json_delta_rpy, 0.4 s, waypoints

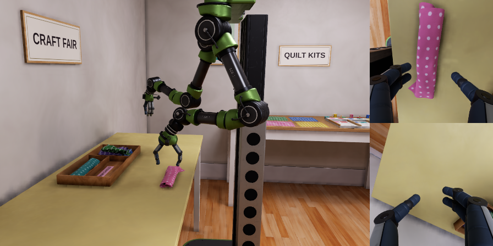R 516 -585 1001, 9 0 -100, -57 82 -5, 44, tips 0 -31 145, 12 30 147, -12 29 147. L 282 143 877, 0 0 -100, 100 -3 0, 79, tips 0 49 145, 12 -47 147, -12 -48 147. Base. Camera 110 1533 1326, 7 -98 -18, -100 -7 1

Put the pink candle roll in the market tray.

{"right": {"position": {"x": 0.3, "y": 0.0, "z": -0.1}, "thumb": {"thumb_x": 0.0, "thumb_y": -0.7, "thumb_z": 0.7}, "index": {"index_x": 0.0, "index_y": 0.4, "index_z": 0.1}, "middle": {"middle_x": 0.0, "middle_y": 0.3, "middle_z": 0.0}}, "left": {"position": {"x": -20.4, "y": 2.2, "z": -12.3}, "rotation": {"roll": -0.1, "pitch": 0.2, "yaw": 0.0}, "thumb": {"thumb_x": 0.0, "thumb_y": 0.3, "thumb_z": 0.0}, "index": {"index_x": 0.0, "index_y": -0.9, "index_z": -0.4}, "middle": {"middle_x": 0.0, "middle_y": -0.4, "middle_z": 0.0}}, "base": {"forward": -0.1, "left": -0.1, "turn_left": 0.0}}
